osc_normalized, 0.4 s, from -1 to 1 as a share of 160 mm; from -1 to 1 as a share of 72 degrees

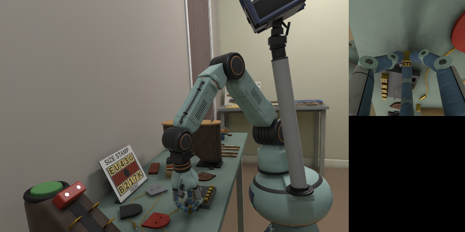R 275 365 35, -6 -14 -99, 91 -42 0, 13, tips 0 -14 146, 12 7 146, -13 8 146. Base. Camera 88 1107 485, 27 -95 -17, -96 -26 -8

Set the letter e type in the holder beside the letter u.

[0.000, -0.004, -0.008, -0.001, -0.001, -0.008, 1.00, 0.000, -0.007, 0.001, 0.013, 0.012, 0.006, -0.013, 0.012, 0.006, 0.000, 0.000, 0.000]
